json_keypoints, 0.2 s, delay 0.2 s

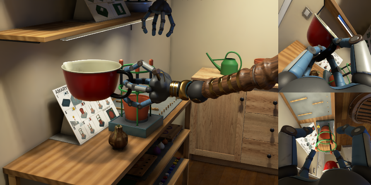R 853 -328 497, 5 25 -97, -57 80 18, 109, tips 0 -65 179, 64 0 179, 0 64 179, -64 0 179. L 723 382 395, 100 0 2, -2 0 100, 97, tips 0 49 177, 6 0 177, 0 -67 178, -6 0 176. Base. Camera 159 1659 775, 36 -89 -29, -93 -37 0
{"right": {"points": [847.4, -358.5, 613.1, 889.9, -379.8, 485.4, 815.8, -276.6, 508.9], "thumb": [0.0, -64.6, 179.0], "index": [64.4, 0.0, 178.6], "middle": [-0.4, 64.2, 178.9], "ring": [-64.1, 0.0, 178.8]}, "left": {"points": [602.9, 382.1, 392.2, 721.7, 381.7, 453.0, 724.0, 381.4, 336.2], "thumb": [0.0, 49.1, 177.2], "index": [5.7, -0.1, 176.6], "middle": [0.1, -67.2, 177.5], "ring": [-6.1, 0.0, 176.4]}, "base": [0.0, 0.0, 0.000]}

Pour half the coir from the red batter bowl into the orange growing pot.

{"right": {"points": [846.4, -358.5, 614.2, 889.0, -379.8, 486.4, 814.8, -276.5, 510.0], "thumb": [0.0, -64.1, 179.0], "index": [64.0, 0.0, 178.6], "middle": [-0.4, 63.8, 178.9], "ring": [-63.7, 0.0, 178.8]}, "left": {"points": [606.7, 354.0, 421.1, 725.7, 344.6, 473.6, 726.9, 343.7, 371.6], "thumb": [0.0, 12.0, 159.2], "index": [-43.1, -0.1, 125.6], "middle": [0.0, -2.7, 150.2], "ring": [42.7, 0.0, 125.4]}, "base": [-0.1, 0.1, 0.000]}
